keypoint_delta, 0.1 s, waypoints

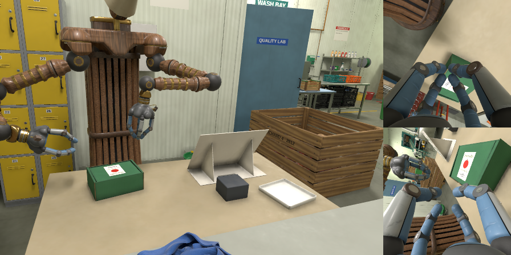R -535 467 1141, 86 33 39, -45 86 26, 39, tips 0 -30 179, 30 0 179, 0 29 178, -30 0 179. L -262 468 1331, -15 99 -5, 96 16 22, 14, tips 0 17 179, 16 0 179, 0 -17 179, -17 0 179. Base. Camera 682, 2 29 96, 100 -5 0

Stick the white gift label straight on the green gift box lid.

R500500500498504501502496499t500500500i500500500m500500500r500500500 L516491525512501495503501494t500500500i500500500m500500500r500500500 B500500500
